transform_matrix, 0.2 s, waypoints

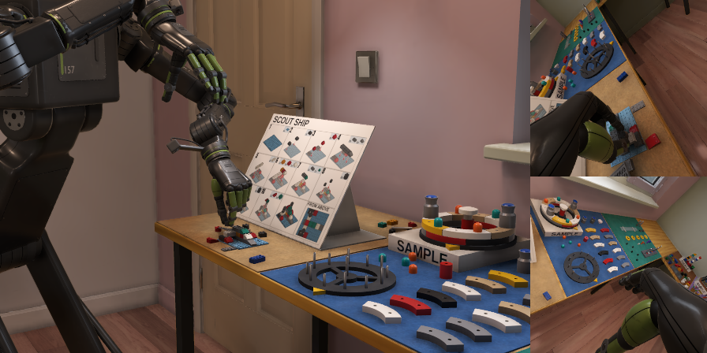R 493 -166 346, 0 0 -100, 100 0 0, 96, tips 15 -12 123, 21 106 124, 4 106 125, -13 107 122, -28 104 102. L 428 79 52, 1 0 -100, -88 47 -1, 3, tips 15 -34 125, 16 -59 125, 7 -45 63, -10 -43 56, -22 -42 51. Base. Camera 1139 -1251 416, -41 89 -17, 91 42 -1
right matrix: 0.000 1.000 -0.003 0.493 1.000 0.000 0.001 -0.166 0.001 -0.003 -1.000 0.346; gripper: 0.096; thumb: 0.015 -0.012 0.123; index: 0.021 0.106 0.124; middle: 0.004 0.106 0.125; ring: -0.013 0.107 0.122; little: -0.028 0.104 0.102
left matrix: -0.475 -0.880 0.008 0.428 -0.880 0.475 0.002 0.079 -0.006 -0.006 -1.000 0.052; gripper: 0.003; thumb: 0.015 -0.034 0.125; index: 0.016 -0.059 0.125; middle: 0.007 -0.045 0.063; ring: -0.010 -0.043 0.056; little: -0.022 -0.042 0.051
base: 0.000 0.000 0.000

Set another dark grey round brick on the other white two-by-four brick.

right matrix: 0.000 1.000 -0.004 0.493 1.000 0.000 0.001 -0.166 0.001 -0.004 -1.000 0.347
left matrix: -0.474 -0.880 0.004 0.428 -0.880 0.474 0.011 0.079 -0.011 0.002 -1.000 0.047; gripper: 0.000; thumb: 0.017 -0.048 0.120; index: 0.018 -0.047 0.121; ring: -0.011 -0.043 0.056; little: -0.021 -0.041 0.051
